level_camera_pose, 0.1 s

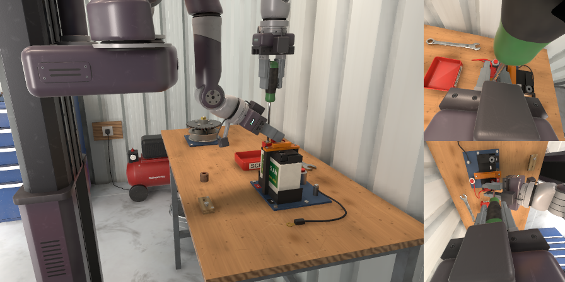R 152 98 778, -1 100 0, -94 -1 -35, 30. L 175 240 784, 82 54 21, 25 1 -97, 21. Base. Camera 395, 0 31 95, 100 1 0
R538524444499600500406499465030 L544560446582554521525501403021 B500500500

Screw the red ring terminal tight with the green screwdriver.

R538524444499600500402499478000
